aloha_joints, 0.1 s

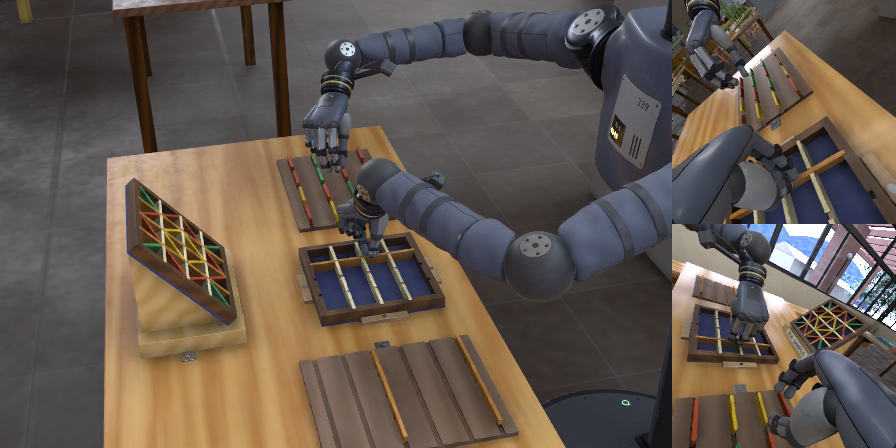R joints 51 68 -52 86 124 -60 -51, 539 -319 97, 0 34 -94, 57 77 28, 23, tips 15 28 124, 24 66 125, 6 67 125, -10 40 66, -22 39 59. L joints 71 11 -79 77 86 -59 -27, 524 -107 32, 0 0 -100, -6 100 0, 0, tips 15 -44 123, 24 -51 125, 5 -52 124, -10 -40 64, -22 -39 57. Torso joints 624. Base. Camera 832 1222 929, -16 -84 -53, -98 20 -3
[1.235, 0.186, -1.376, 1.342, 1.495, -1.031, -0.467, 0.00, 0.015, -0.044, 0.123, 0.024, -0.051, 0.125, 0.005, -0.052, 0.124, -0.010, -0.040, 0.064, -0.022, -0.039, 0.057, 0.897, 1.187, -0.901, 1.498, 2.158, -1.054, -0.884, 0.24, 0.015, 0.028, 0.124, 0.024, 0.066, 0.125, 0.006, 0.067, 0.125, -0.010, 0.040, 0.066, -0.022, 0.039, 0.059, 0.624, 0.000, 0.000, 0.000]

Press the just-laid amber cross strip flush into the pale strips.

[1.220, 0.178, -1.382, 1.317, 1.492, -1.024, -0.487, 0.00, 0.016, -0.048, 0.121, 0.023, -0.048, 0.124, 0.005, -0.050, 0.123, -0.010, -0.041, 0.061, -0.021, -0.040, 0.055, 0.900, 1.179, -0.902, 1.486, 2.157, -1.060, -0.887, 0.25, 0.015, 0.028, 0.124, 0.024, 0.066, 0.125, 0.006, 0.067, 0.125, -0.010, 0.040, 0.066, -0.021, 0.039, 0.060, 0.623, 0.000, 0.000, 0.000]
